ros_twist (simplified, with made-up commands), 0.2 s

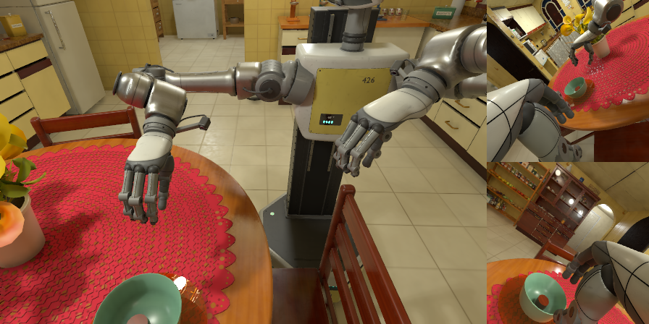R 562 -470 195, 44 -2 -90, 90 -5 44, 50, tips 13 18 134, 25 84 136, 7 84 135, -12 84 131. L 491 -92 263, 10 -17 -98, -47 86 -20, 43, tips 14 -21 134, 25 -80 136, 7 -81 135, -11 -81 132. Camera 909 -280 564, -80 -5 -59, -5 100 -2

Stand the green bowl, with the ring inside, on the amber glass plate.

finished: true
